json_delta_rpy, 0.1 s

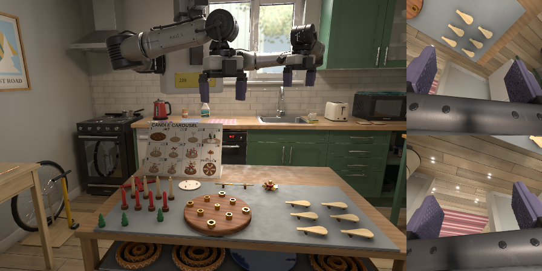R 631 -93 1314, 1 1 -100, -3 100 1, 94. L 459 300 1341, 0 0 -100, 0 100 0, 94. Base. Camera 1216 -350 1360, -92 31 -23, 33 95 -1

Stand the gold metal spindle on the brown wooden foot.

{"right": {"position": {"x": -15.0, "y": 9.8, "z": -15.8}, "rotation": {"roll": 1.1, "pitch": -0.6, "yaw": 3.1}, "grip": 0.59}}
